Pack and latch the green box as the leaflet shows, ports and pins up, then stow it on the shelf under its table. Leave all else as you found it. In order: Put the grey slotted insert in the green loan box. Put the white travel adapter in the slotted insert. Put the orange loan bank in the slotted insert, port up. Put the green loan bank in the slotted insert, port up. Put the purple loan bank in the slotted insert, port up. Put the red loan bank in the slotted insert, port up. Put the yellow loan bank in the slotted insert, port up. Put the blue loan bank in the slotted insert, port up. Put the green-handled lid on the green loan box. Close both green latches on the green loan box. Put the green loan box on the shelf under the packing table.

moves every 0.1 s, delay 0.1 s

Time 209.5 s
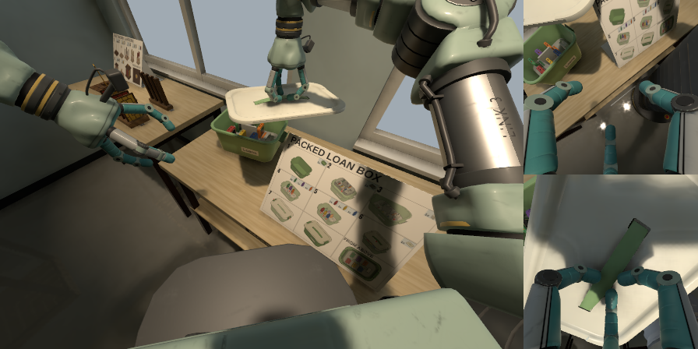C549 R513565375501600499525499403024t500476633i515510632m485510632e560516323 L447566320557579525563479425092t500554646i546473647m453473647e367525253 E491549

R432516498501491501500
R449522497500493501500
R471519498
R487512498
R497504498501499500500
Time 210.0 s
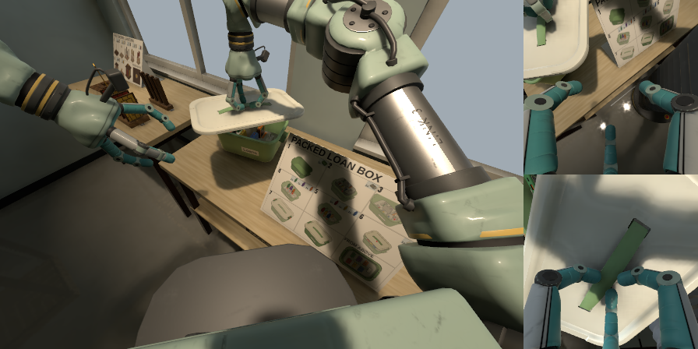C549 R488572375501600499536499407024t500476633i515510632m485510632e536522323 L447566320557579525563478425092t500554646i546473647m453473647e368525254 E491549

hold
hold
hold
R501498498
hold
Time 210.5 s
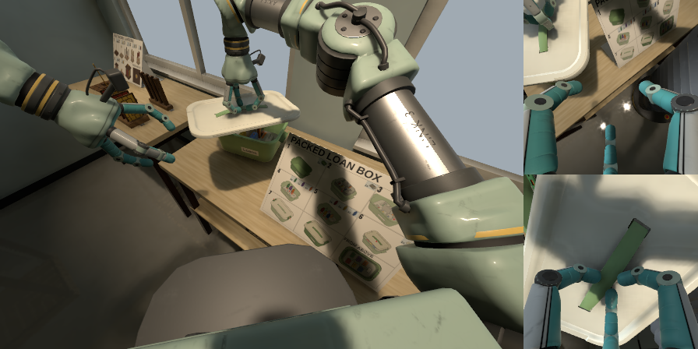C549 R487573375501600499537499407024t500476633i515510632m485510632e535523323 L447566320557579525563479425092t500554646i546473647m453473647e367525253 E491549

B501501499
B502505496
B504511492
B507517487
B510523483
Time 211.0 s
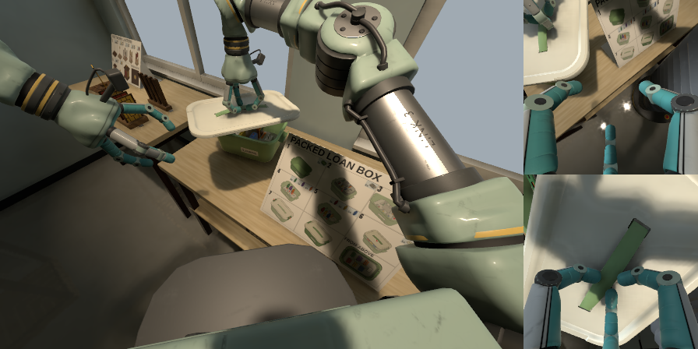C549 R486573375500600500537499407024t500476633i515510632m485510632e533523323 L447565320556579525563479425092t500554646i546473647m453473647e366525254 E491549

B513529479
B515535475
B517539471
B519543468
B522548465
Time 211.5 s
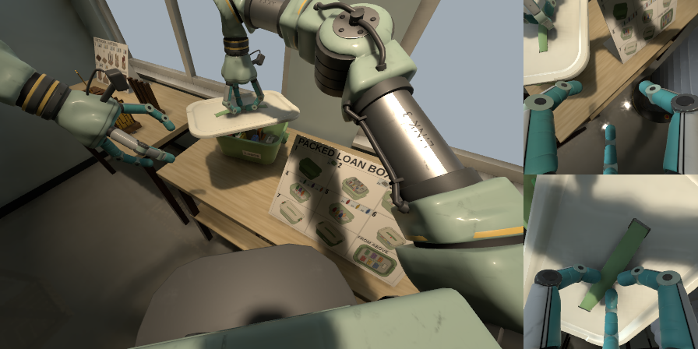C549 R486573375501600499537499407024t500476633i515510632m485510632e534523323 L447566321557579525563478425092t500554646i546473647m453473647e367526254 E491549

B524552462
B525555459
B526558457
B528561455
B529562453
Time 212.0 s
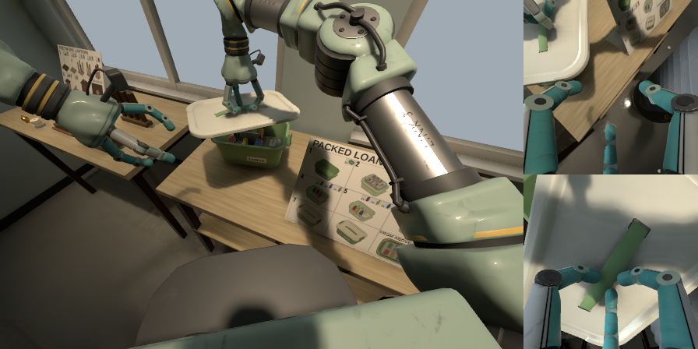C549 R486573375501600499537499407024t500477633i515510632m485510632e534523324 L447566321557579525563479425092t500554646i546473647m453473647e367526254 E491549

B530564452
B530565452
B530565451
B530564451
B530564452
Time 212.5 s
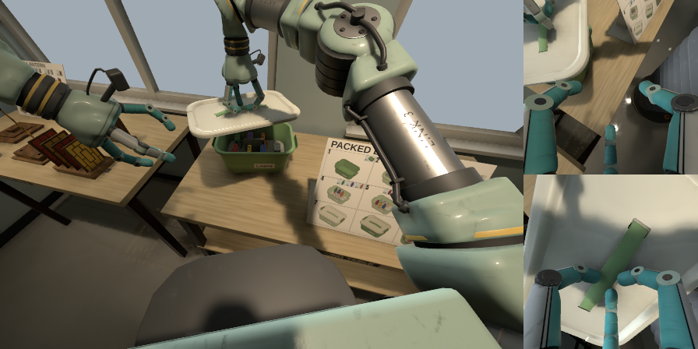C549 R487573375501600499537499407024t500477633i515510632m485510632e535523324 L447566321557579525563478425092t500554646i546473647m453473647e367525254 E491549

B529563454
B528561455
B527559456
B526556458
B524553461
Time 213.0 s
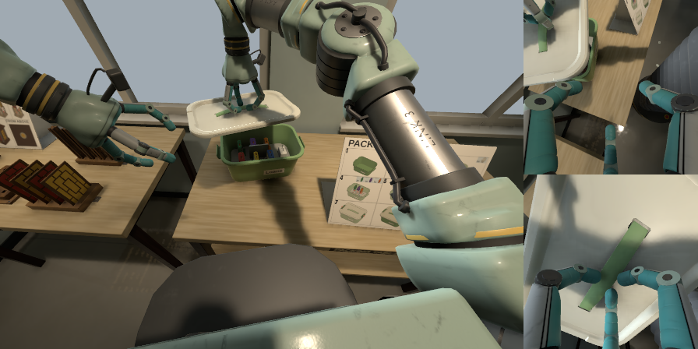C549 R487573375501600499537499407024t500477633i515510632m485510632e535523324 L448566320557579525563478425092t500554646i546473647m453473647e368525254 E491549

B522549464
B520545467
B518540470
B515535474
B513530478
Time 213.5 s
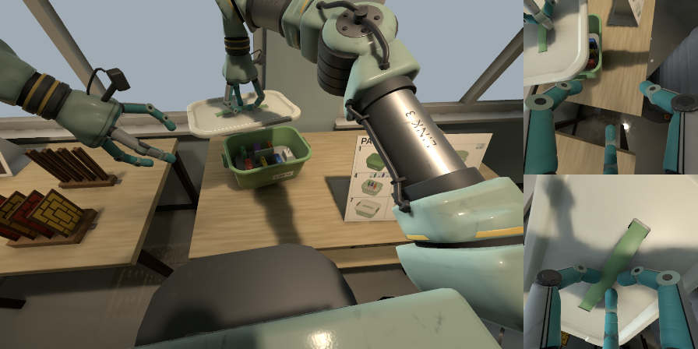C549 R487573375501600499537499407024t500477633i515510632m485510632e536523323 L448566320557579525563478425092t500554646i546473647m453473647e368525254 E491549

B510524482
B508519486
B505513490
B503507495
hold
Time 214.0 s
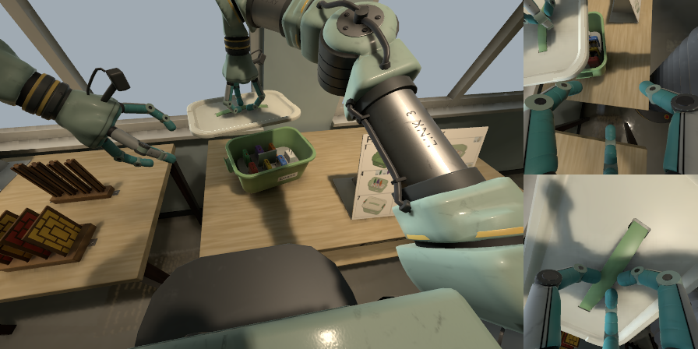C549 R487573375501600499537499407024t500477633i515510632m485510632e536523323 L448566320557579525563478425092t500554646i546473647m453473647e368525253 E491549

hold
hold
hold
hold
R501524497503500501500
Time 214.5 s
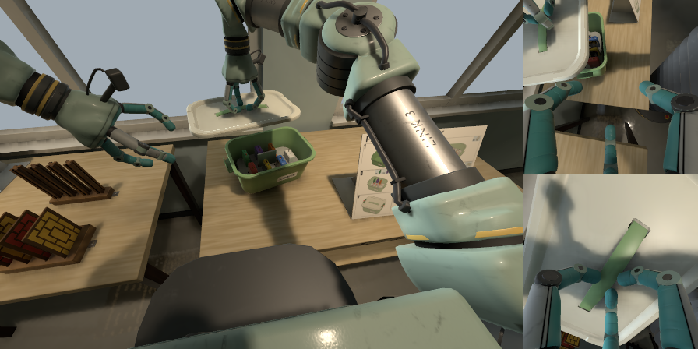C549 R487573375501600499537499407024t500477633i515510632m485510632e534523323 L447565320557579525563479425092t500554646i546473647m453473647e367525254 E491549

R503548496505499501500
R505565495506499502500
R504563496506499502500
R502545497
hold
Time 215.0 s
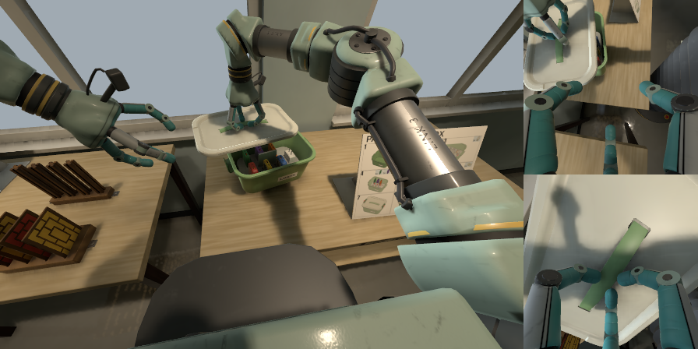C549 R487590374500600505537504407024t500477633i515510632m485510632e544531328 L447566320557579525563478425092t500554646i546473647m453473647e367525254 E491549

R500508497501500501500
hold
hold
hold
hold
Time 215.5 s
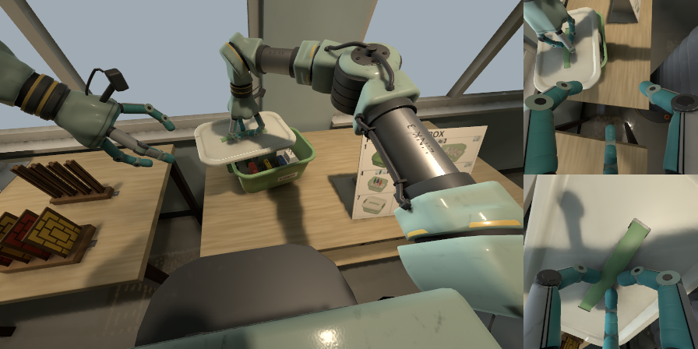C549 R487596374499600507538507408024t500477633i515510632m485510632e546534329 L447566320557578525563478425092t500554646i546473647m453473647e367525253 E491549

hold
R502499499
R504499499
hold
hold
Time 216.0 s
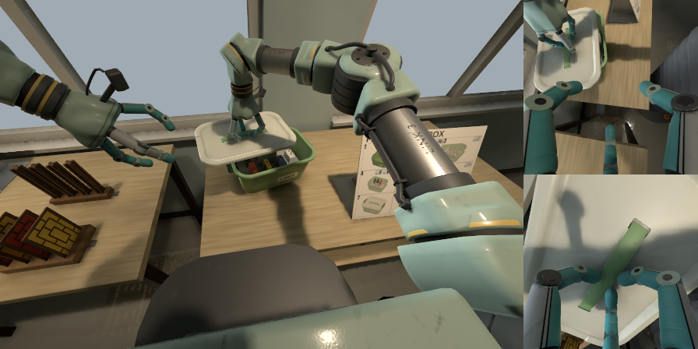C549 R488596374499600507538507408024t500477633i515510632m485510632e546534329 L447566320557579525563478425092t500554646i546473647m453473647e367525253 E491549

hold
hold
R504499499
R520502501
R538506505
R553510507
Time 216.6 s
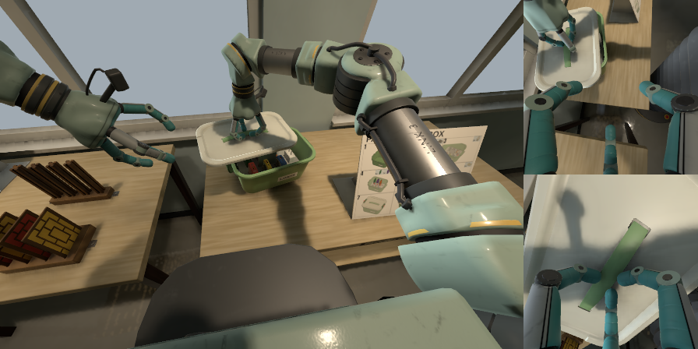C549 R488597374499600507538507408024t500477633i515510632m485510632e548534329 L447566320557579525563478425092t500554646i546473647m453473647e367525253 E491549

R558514508500499501500
R549520506
R536526504
R521530501
R510530500
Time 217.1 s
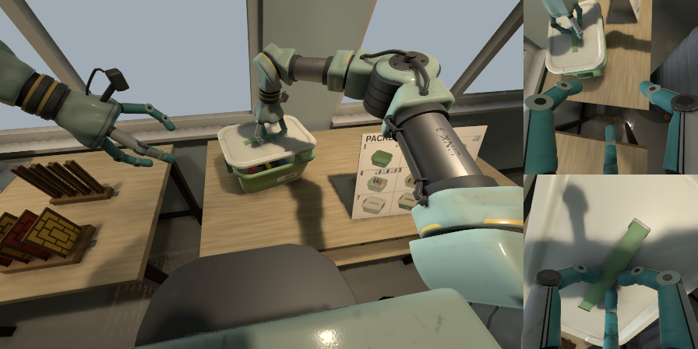C549 R507603377498600507538507408024t500477633i515510632m485510632e564538330 L447566320557579525563479425092t500554646i546473647m453473647e367525253 E491549

R504525499
R502518499
R502513499
R502510498
R501510498
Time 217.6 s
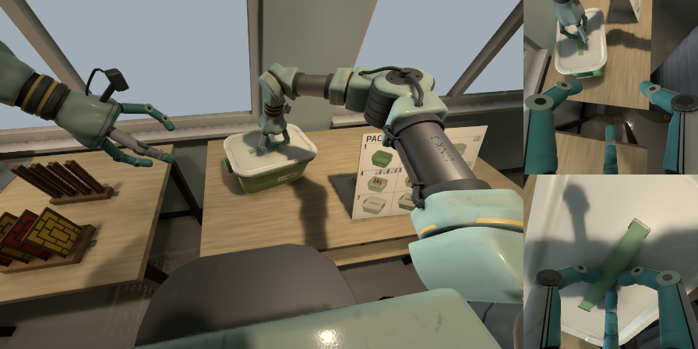C549 R510613378498600506538507408024t500477633i515510632m485510632e566544330 L447566320557579525563478425092t500554646i546473647m453473647e367526253 E491549

R501509499
hold
R501505499
hold
hold
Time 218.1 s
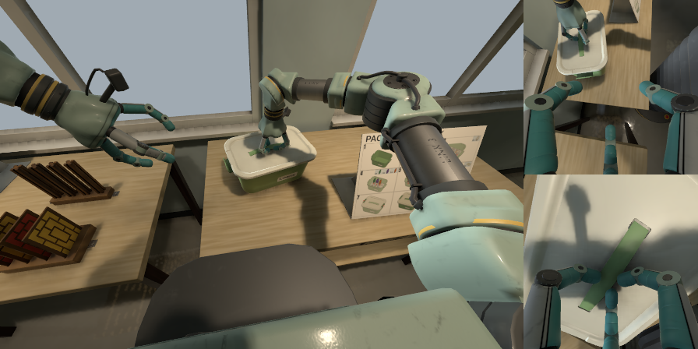C549 R510615378498600507538507408023t500477632i515510631m485510631e566545331 L447566320557579525563479425092t500554646i546473647m453473647e367526254 E491549

R502502500
R502500502
R500499501
R498499499
R498499495
R500500493
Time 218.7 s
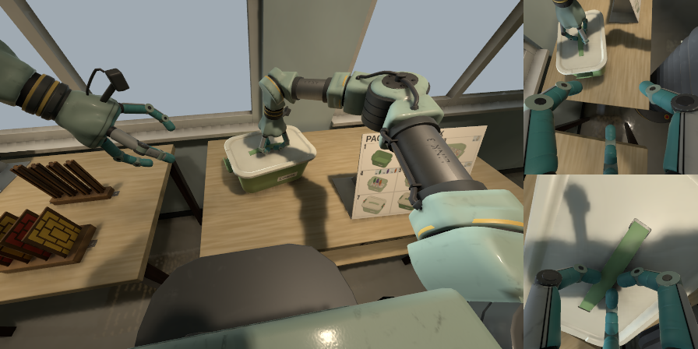C549 R510615379498600507538507408023t500477632i514511631m486510631e566545331 L447566320557579525563478425092t500554646i546473647m453473647e367526254 E491549

R503500494
R506500496
R504500498
R502500499
R500502500
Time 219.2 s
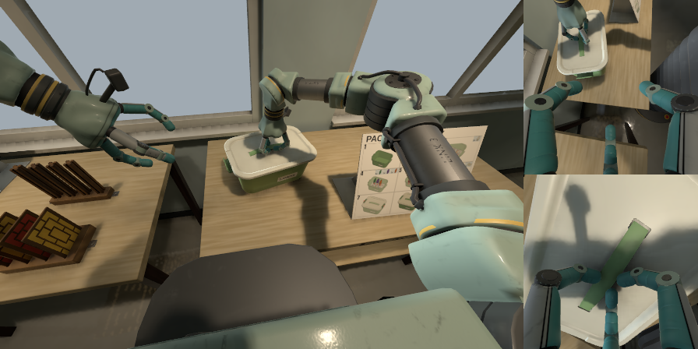C549 R510615377498600507538507408023t500476633i514510631m486510631e567545330 L447566320557579525563479425092t500554646i546473647m453473647e367526253 E491549

R500504499
R500505499
hold
hold
R502502502
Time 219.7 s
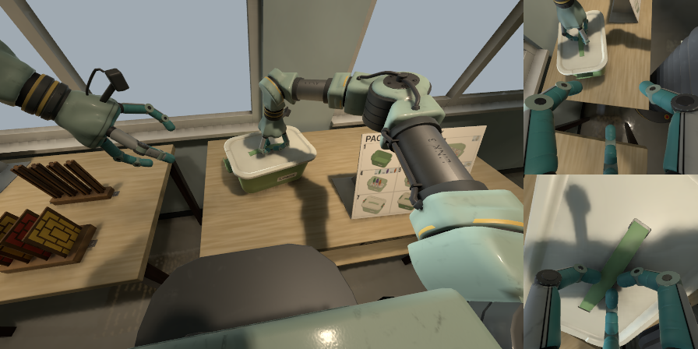C549 R510615378498600507538507408023t500477632i514510631m486510631e566545331 L447566320557579525563479425092t500554646i546473647m453473647e367526254 E491549

R503500504
R499499503
R496499500
R496500494
R500500490
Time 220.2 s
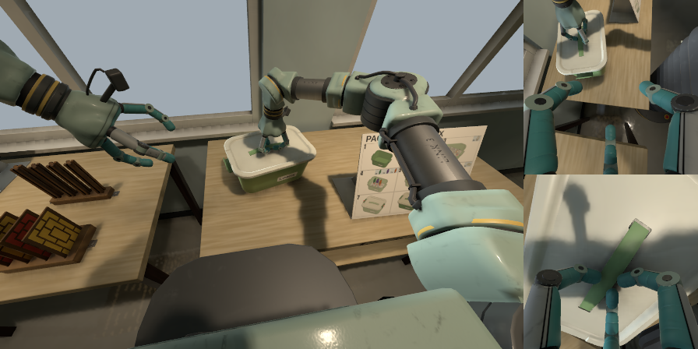C549 R509615379498600507538507408022t500477632i514511631m486511631e565545331 L447566321557579525563478425092t500554646i546473647m453473647e367526254 E491549

R505500491
R508500495
R506500499
R502500501
R500502501
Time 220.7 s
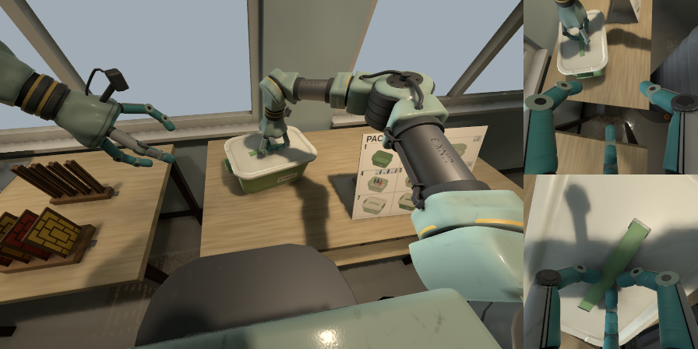C549 R510615377498600507538507408022t500476632i513510631m486510631e567545330 L447566320557579525563478425092t500554646i546473647m453473647e367526253 E491549

R500504501
R500505500
hold
hold
R501495499
R501485499
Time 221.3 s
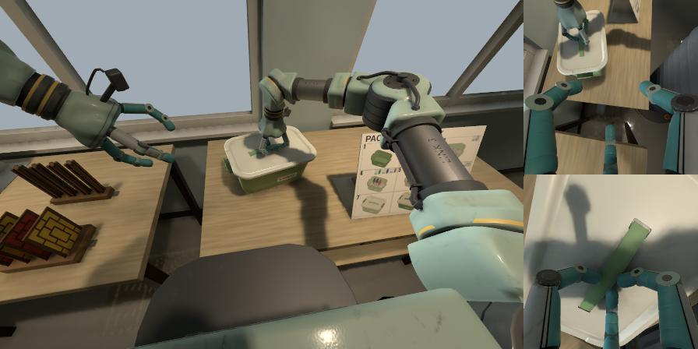C549 R510615378498600507538507408022t500477632i514511631m486510631e566545331 L447566321557579525563479425092t500554646i546473647m453473647e367526254 E491549

R499475499
R495466499
R486465496
R476468494
R465474493
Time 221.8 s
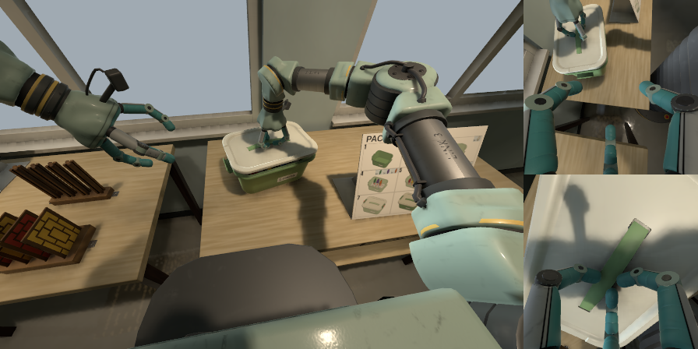C549 R508608377498600507538507408022t500477633i514510631m486510631e565540330 L447566320557579525563478425092t500554646i546473647m453473647e367525253 E491549

R457479493500500499500
R453482493
R453484492
R466488494
R481492495
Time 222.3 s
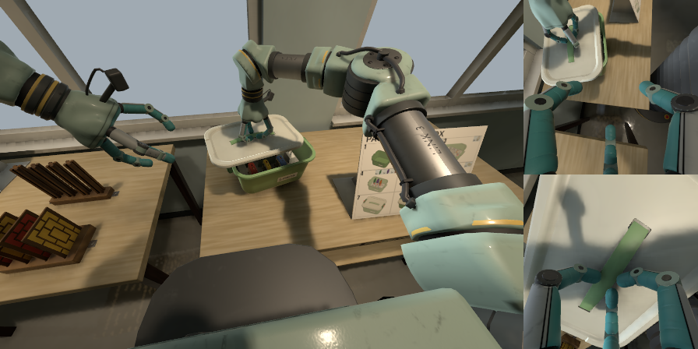C549 R492600375499600506538506408022t500477633i514510631m486510631e550536329 L447566320557579525563478425092t500554646i546473647m453473647e367525253 E491549

hold
hold
hold
hold
hold
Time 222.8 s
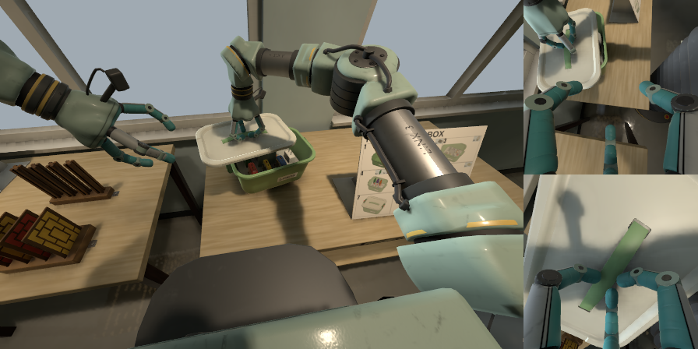C549 R487598374499600506538506408022t500477633i514510631m486510631e546535329 L447566320557579525563479425092t500554646i546473647m453473647e367525254 E491549

hold
R520501501501500501500
R539504503502500501500
R555508506503501502500
R559510506
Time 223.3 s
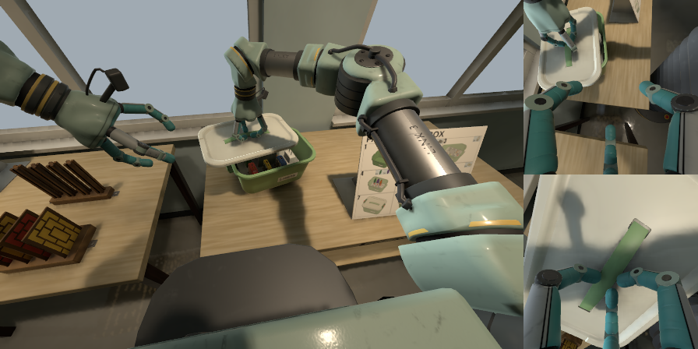C549 R492599375499600507538507408022t500477633i514510631m486510631e551535329 L447566320557578525563478425092t500554646i546473647m453473647e368525253 E491549

R550517504
R537523502501500501500
R521529501
R511530500
R505525499
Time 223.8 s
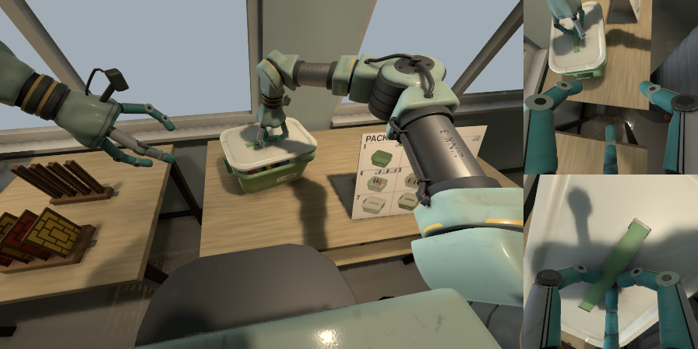C549 R508606377497599510538510408022t500477633i514510631m486510631e567539330 L447566320557579525563479425092t500554646i546473647m453473647e367526253 E491549

R502518499
R501512499
R501510499
R501510499
R501509499
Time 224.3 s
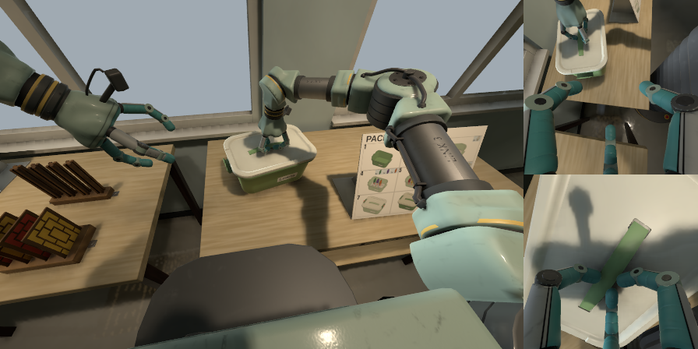C549 R509614377497599510538510408022t500477633i514510631m486510631e568544330 L447566320557579525563478425092t500554646i546473647m453473647e367526253 E491549

R501506498
R501505498
hold
hold
R502502500
R502500502
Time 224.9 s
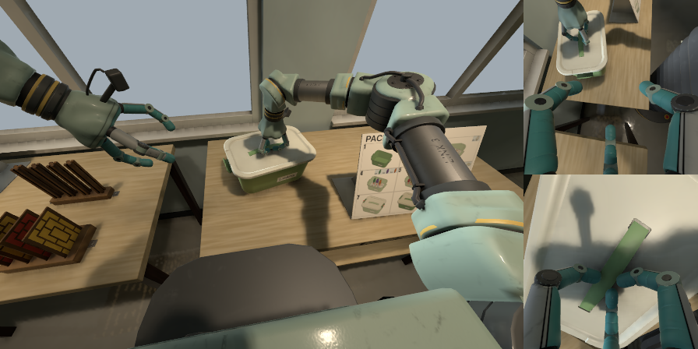C549 R509615378496599510538511408022t500476632i514510631m486510630e568545331 L447566321557579525563479425092t500554646i546473647m453473647e367526254 E491549

R500500501
R498500499
R498500496
R500500494
R503500494
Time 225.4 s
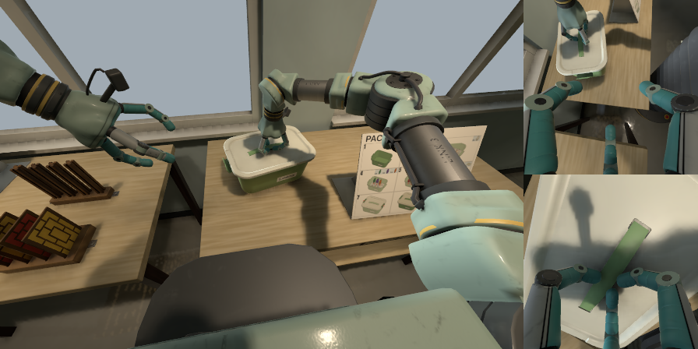C549 R509615378497599510537511408022t500477633i513510631m486510631e567545330 L447566320557579525563479425092t500554646i546473647m453473647e367526254 E491549

R506500496
R504500498
R501501500
R500503500
R500505500
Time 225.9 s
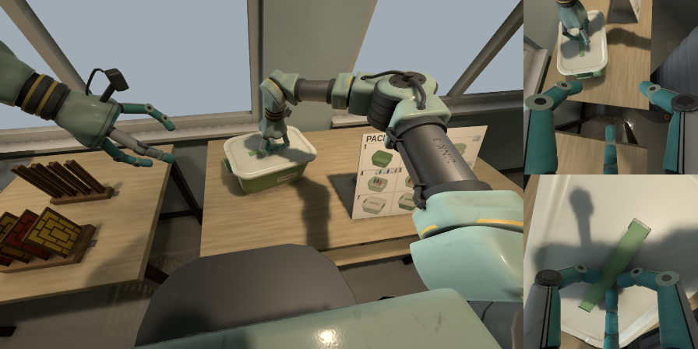C549 R510615377497599510538511408022t500477633i513510631m486510631e568545330 L447566320557579525563479425092t500554646i546473647m453473647e367526254 E491549

hold
hold
hold
R502502502
R503500505
R499500503
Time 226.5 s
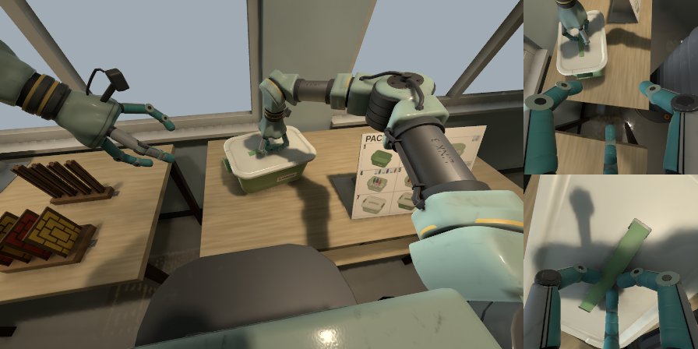C549 R509616378496599510538511408022t500477632i513510630m487510630e568545331 L447566321557579525563479425092t500554646i546473647m453473647e367526254 E491549

R496500499
R497500494
R500500490
R505500492500500500500
R508500495
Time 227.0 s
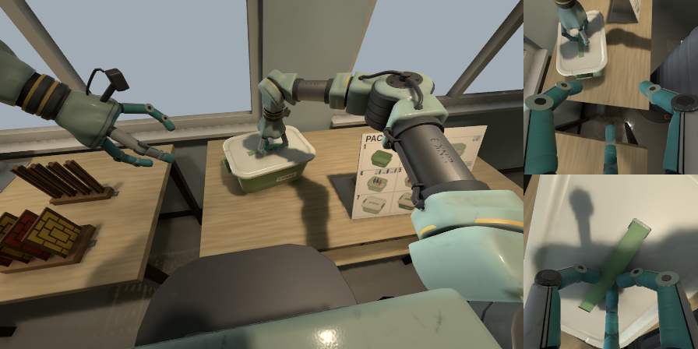C549 R509615377497599510538511408022t500476633i513510631m487510631e567545330 L447566320557579525563478425092t500554646i546473647m453473647e367526253 E491549

R506500498
R502501500
R500503501
R500505501
hold
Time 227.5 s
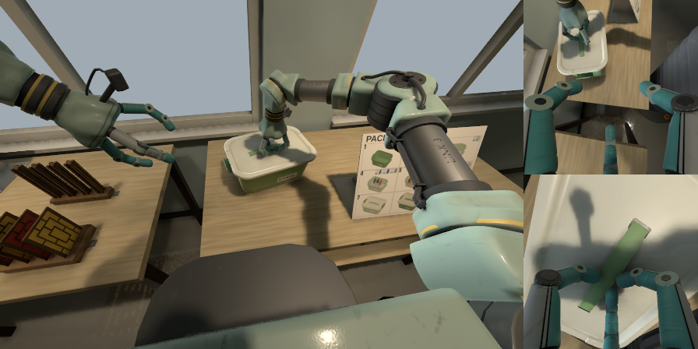C549 R510615378497599510538511408022t500476633i513510631m487510631e568545330 L447565320557579525563479425092t500554646i546473647m453473647e367526254 E491549

hold
hold
R501495500
R500485499
R499475499
R495467498
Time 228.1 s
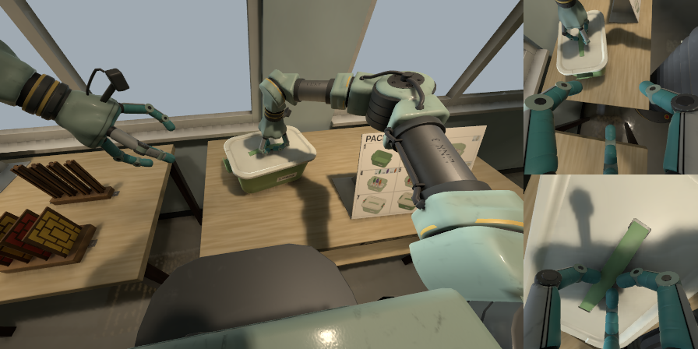C549 R509615378497599510538510408022t500477633i513510631m487510631e568545330 L447566321557579525563478425092t500554646i546473647m453473647e367526254 E491549

R486465496
R476468494
R465473494
R458479493
R453482493
